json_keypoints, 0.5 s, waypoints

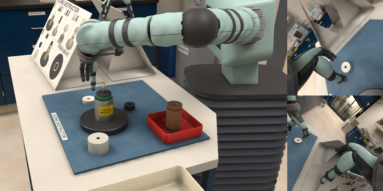R 468 31 1113, 0 0 -100, 100 0 0, 81, tips 13 -10 103, 18 89 104, 3 90 105. L 559 234 944, -1 0 -100, -37 93 0, 62, tips 13 -2 105, 18 -77 105, 3 -77 105. Base. Camera 456 1151 1341, -7 -90 -43, -100 6 3
{"right": {"points": [468.7, 30.9, 1233.4, 418.2, 30.7, 1113.5, 518.8, 30.7, 1113.3], "thumb": [12.6, -10.3, 103.3], "index": [17.8, 89.0, 104.3], "middle": [3.4, 89.6, 105.3]}, "left": {"points": [559.2, 233.7, 1064.4, 543.4, 271.7, 944.5, 573.8, 195.4, 944.4], "thumb": [12.9, -2.1, 104.5], "index": [17.7, -76.8, 105.4], "middle": [3.3, -76.7, 105.4]}, "base": [0.0, 0.0, 0.000]}

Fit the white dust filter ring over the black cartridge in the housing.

{"right": {"points": [469.0, 31.1, 1233.2, 418.5, 31.1, 1113.3, 519.1, 31.0, 1113.2]}, "left": {"points": [564.2, 219.4, 1029.3, 550.3, 258.2, 909.3, 578.1, 181.0, 909.2], "thumb": [13.0, -2.2, 104.6], "index": [17.4, -76.9, 105.3], "middle": [3.3, -76.9, 105.4]}, "base": [0.2, -0.2, 0.000]}
